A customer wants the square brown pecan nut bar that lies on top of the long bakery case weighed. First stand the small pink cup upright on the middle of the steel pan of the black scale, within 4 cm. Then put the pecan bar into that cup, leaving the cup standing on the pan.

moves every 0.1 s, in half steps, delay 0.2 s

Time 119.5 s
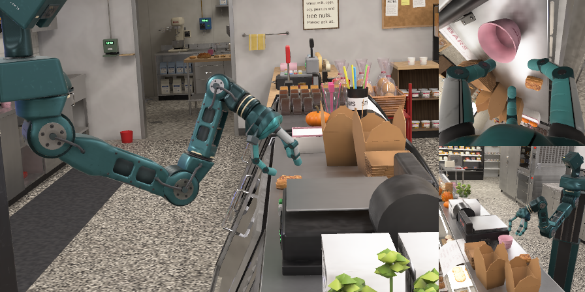C512 R538601682548587513444519581065t500459652i535520653m465520653e470611676

R513542502t500512500i489494500m511494500
R511542501t500512500i490494500m510494500
R508538500t500503499i495497498m505497498
R508532498t500501500i498499500m502499500
R506522498t500501500i498499500m502499500
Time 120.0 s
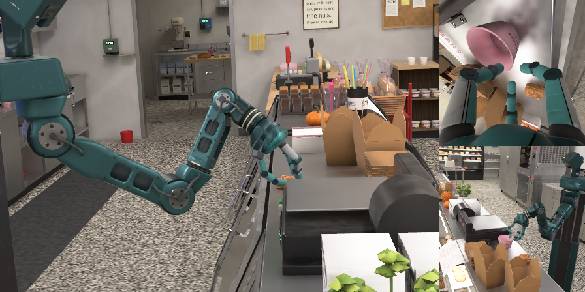C512 R540610683548587513444519581035t500475652i523513653m477513653e466617674

R502512499t500507498i492496497m508496497
Rt500501500i499499500m501499500
Rt500501500i498499499m502499499
Rt500505498i494496497m506496497
R500500500t500503501i499499501m501499501
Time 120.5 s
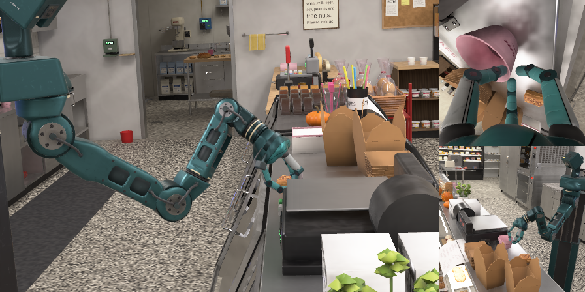C512 R542616682548587513444519581019t500481651i515509651m485509651e465620673

R500502500i500500502m500500502
R500504500t500501502i500500503m500500503
R500504500t500504500i497499501m503499501
Rt500505500i496498500m504498500
Rt500505500i495497500m505497500
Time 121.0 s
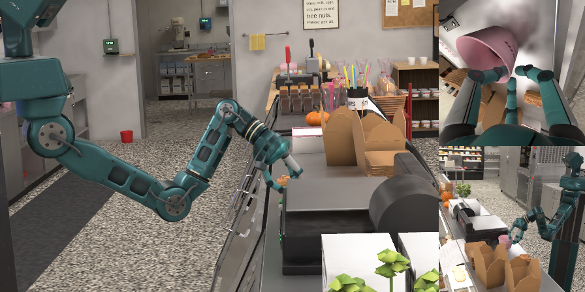C512 R542617682548587513444519581015t500484653i513508652m487508652e465620673

Rt500505500i495497500m505497500
Rt500500499i500500499m505497500
Rt500505497i494497496m505497496
Rt500510495i488493493m510494493
R500496500t500515493i484490490m514492490
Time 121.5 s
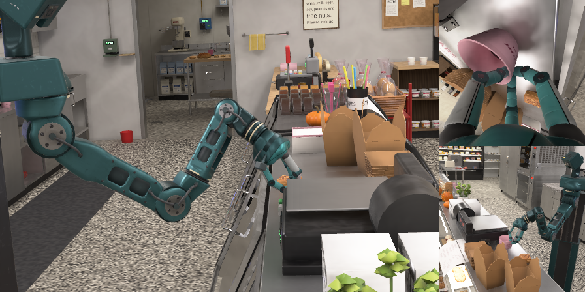C512 R542617682548587513444519581005t500488653i510506653m492504654e464620673

R500480500
R499458498i487492491
R501434496t500513493
R501416496i487492492
R502408491
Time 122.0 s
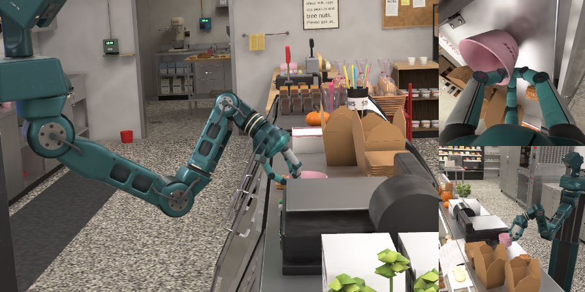C512 R542610682548587513444519581000t500489652i507504651m494504652e466617674

R503406482i488492492m512492491
R508422458500496500500i488491491m512492491
R511444430500494500500i488491492m512492492
R515470410500494500500i488491492m512491492
R519490401500494500500i489491492m512491492
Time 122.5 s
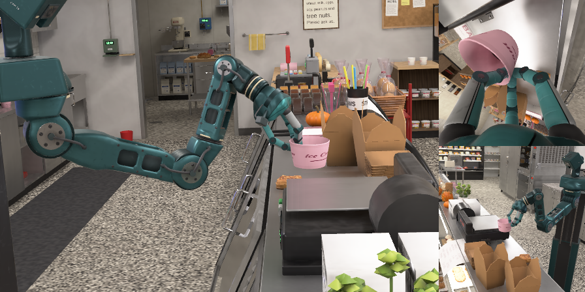C512 R543588675548587514443519580000t500489652i507504651m494504651e476600673

R518500399500494500500t500514492i489491492m512491491
R517500401499492498500i489491492m511491491
R516500406499492498500i489491492m511491491
R517500408500494500500i489490492m511491492
R515504414502496499500i489490492m511491492
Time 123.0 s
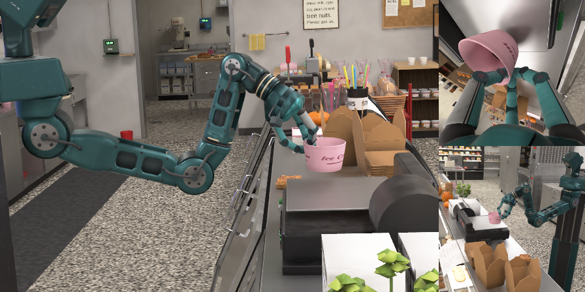C512 R548585648547587516438519576000t500489652i507504651m494504651e481598653

R512510426502496499500i489490492m511490492
R509522445499496498500i489490492m511490492
R505530467i490490492m511490492
R502528487i490490492m511490492
R501522498500500500500i490490492m511490492
